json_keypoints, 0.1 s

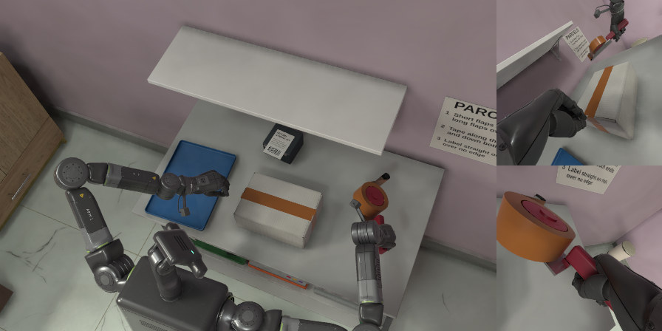R 482 -482 132, -3 23 -97, 64 -74 -20, 0, tips 28 64 109, 22 47 81, 11 31 75, -8 27 73, -18 28 72. L 466 47 172, 22 -26 -94, -61 71 -34, 0, tips 15 -43 124, 21 -54 126, 4 -50 125, -13 -51 122, -28 -53 110. Base. Camera -232 -532 1856, 42 28 -86, 37 -92 -11
{"right": {"points": [486.1, -509.8, 248.5, 475.6, -474.6, 133.8, 488.5, -489.4, 129.9], "thumb": [28.1, 64.4, 108.5], "index": [21.9, 47.4, 81.2], "middle": [10.9, 31.3, 74.9], "ring": [-7.7, 27.1, 73.2], "little": [-18.0, 27.6, 71.9]}, "left": {"points": [439.1, 78.2, 285.1, 459.4, 54.2, 168.9, 471.7, 40.0, 175.7], "thumb": [15.5, -43.0, 124.4], "index": [21.0, -53.5, 126.1], "middle": [3.8, -50.1, 125.4], "ring": [-12.6, -50.7, 121.7], "little": [-28.0, -52.6, 109.7]}, "base": [0.0, 0.0, 0.000]}

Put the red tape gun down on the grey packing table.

{"right": {"points": [475.9, -515.6, 233.5, 472.2, -502.2, 113.9, 488.1, -514.3, 113.7], "thumb": [29.0, 82.2, 93.2], "index": [21.0, 42.2, 76.6], "middle": [13.2, 30.9, 65.9], "ring": [-8.0, 27.8, 71.1], "little": [-16.0, 27.8, 68.5]}, "left": {"points": [438.9, 78.0, 285.0, 459.2, 54.0, 168.7, 471.6, 39.7, 175.6], "thumb": [15.5, -47.5, 122.6], "index": [20.9, -51.8, 124.3], "middle": [3.8, -49.2, 124.4], "ring": [-12.6, -51.4, 121.7]}}
